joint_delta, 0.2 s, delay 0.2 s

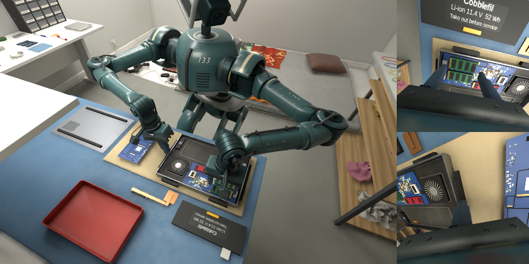R joints 90 12 -92 96 -84 70 -111, 392 86 36, -8 32 -94, 23 -92 -33, 0. L joints 89 73 -85 112 93 -96 53, 397 344 58, -4 -1 -100, 24 -97 0, 73. Torso joints 250. Base. Camera 689 463 637, -55 -41 -73, -61 80 0

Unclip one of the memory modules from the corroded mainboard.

R496494500498499491500501 L511488471469476534479500 B500500500
